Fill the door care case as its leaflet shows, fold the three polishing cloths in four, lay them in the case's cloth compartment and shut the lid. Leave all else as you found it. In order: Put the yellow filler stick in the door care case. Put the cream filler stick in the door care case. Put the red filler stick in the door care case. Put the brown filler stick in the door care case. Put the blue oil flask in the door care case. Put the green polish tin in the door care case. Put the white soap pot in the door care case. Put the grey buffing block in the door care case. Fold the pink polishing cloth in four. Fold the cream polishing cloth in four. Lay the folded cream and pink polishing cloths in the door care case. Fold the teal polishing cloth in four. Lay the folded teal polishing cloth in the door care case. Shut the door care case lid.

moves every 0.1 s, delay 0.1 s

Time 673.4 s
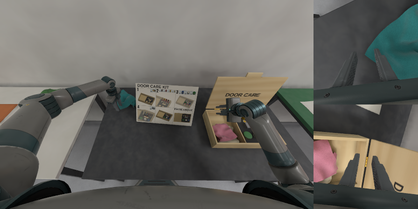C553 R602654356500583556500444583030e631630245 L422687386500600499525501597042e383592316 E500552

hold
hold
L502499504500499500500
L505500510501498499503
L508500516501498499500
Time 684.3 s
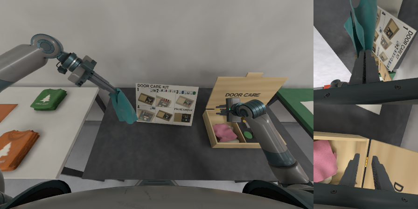C553 R602654356500583556500444583030e631630246 L450599345560580500501500600003e349564289 E500552

L530492479499501496500
L523494485
L514496490
L507498495500500499500
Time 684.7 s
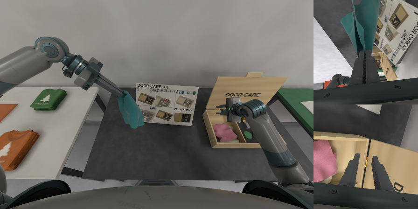C553 R602653356500583556500444583030e631630246 L460596339563577499501500600003e350565292 E500552

hold
hold
L500499498500500499500
hold
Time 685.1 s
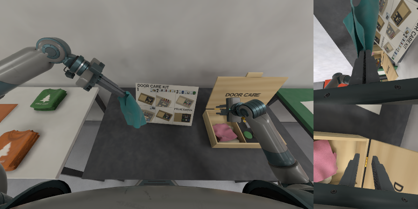C553 R602653356500583556500444583030e631630246 L462596338564577499501500600003e351565292 E500552

hold
hold
hold
hold
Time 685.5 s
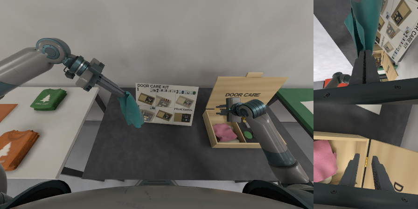C553 R602653356500583556500444583030e631630246 L462596337565576499501500600003e351566292 E500552

hold
hold
L500499499
hold
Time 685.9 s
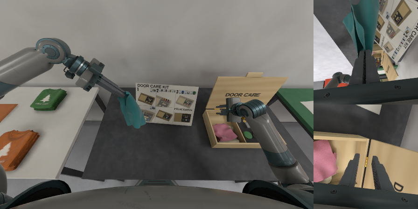C553 R602653356500583556500444583030e631630246 L462596338565576499501500600003e351566292 E500552

hold
hold
hold
hold
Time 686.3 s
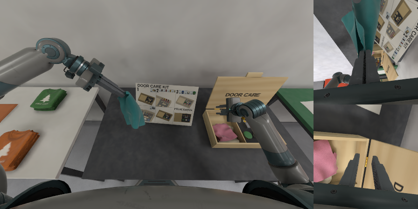C553 R602653356500583556500444583030e631630246 L462596338565576499501500600003e351566292 E500552

hold
hold
B498499500
B492496500
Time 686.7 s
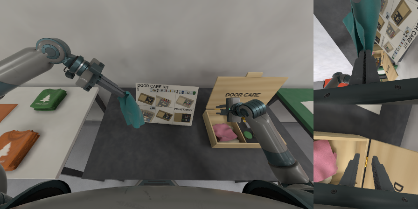C553 R602653356500583556500444583030e631630246 L462596338565576499501500600003e351566292 E500552

B483491500
B472485500
B462479501
B455475501
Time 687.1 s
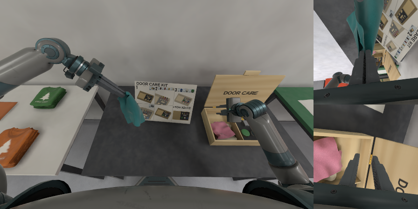C553 R603653355500583556500444583030e633630243 L462596337565576498502501600003e352565290 E500552

B449473501
B445471500
B444469500
B445470501
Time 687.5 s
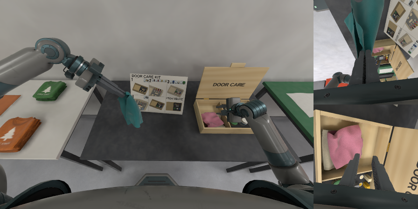C553 R602653356500583556500444583030e631630245 L462596337565576499501500600003e350566292 E500552

B447471501
B451473500
B457477500
B464481501
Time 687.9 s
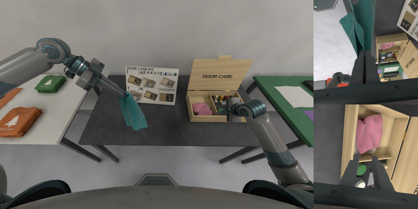C552 R602653357500583556500444583030e631630247 L462596338565576499501500600003e350566293 E500552

B473486501
B484491500
hold
hold
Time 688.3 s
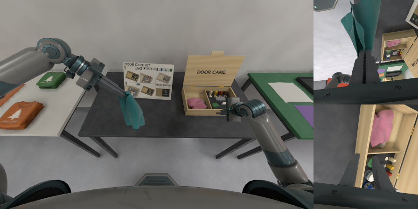C552 R602653358500583556500444583030e631631248 L462596339564576499501500600003e350566294 E500552

hold
hold
hold
hold
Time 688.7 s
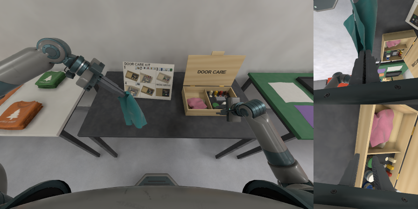C553 R602654356500583556500444583030e632630245 L462596338565576499501501600003e351566291 E500552

hold
hold
hold
hold
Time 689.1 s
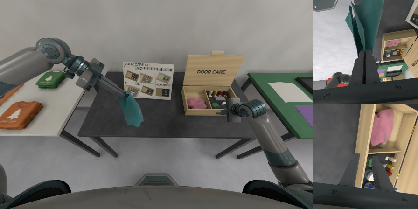C552 R602653357500583556500444583030e631630246 L462596338565576499501500600003e351566292 E500552

hold
hold
hold
hold
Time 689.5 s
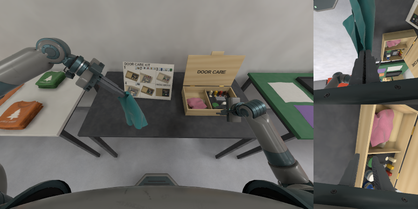C553 R602653356500583556500444583030e631630246 L462596338565576499501500600003e351566292 E500552

hold
hold
hold
hold
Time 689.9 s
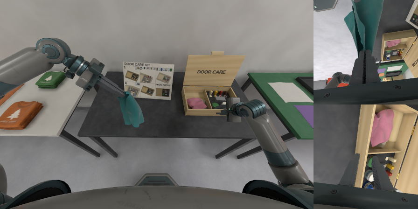C553 R602653356500583556500444583030e631630246 L462596338565576499501500600003e351566292 E500552

hold
hold
hold
hold
